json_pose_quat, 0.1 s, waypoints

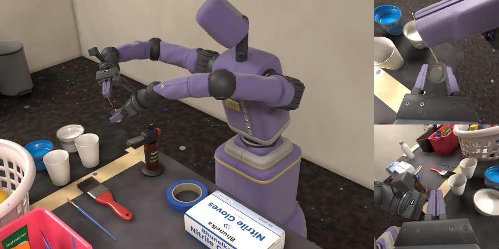R 471 -250 188, 63 72 -30, 69 -69 -21, 1. L 453 -241 102, 40 -72 -58, -87 -49 0, 35. Camera 1105 794 792, -58 -63 -52, -72 70 -4
{"right": {"position": [0.471, -0.250, 0.188], "rotation": [0.303, -0.768, -0.249, -0.506], "gripper": 0.001}, "left": {"position": [0.453, -0.241, 0.102], "rotation": [0.235, 0.766, -0.449, 0.396], "gripper": 0.035}}

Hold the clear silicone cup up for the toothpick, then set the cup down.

{"right": {"position": [0.471, -0.243, 0.188], "rotation": [0.304, -0.768, -0.256, -0.502], "gripper": 0.000}, "left": {"position": [0.454, -0.241, 0.105], "rotation": [0.235, 0.768, -0.446, 0.396], "gripper": 0.034}}
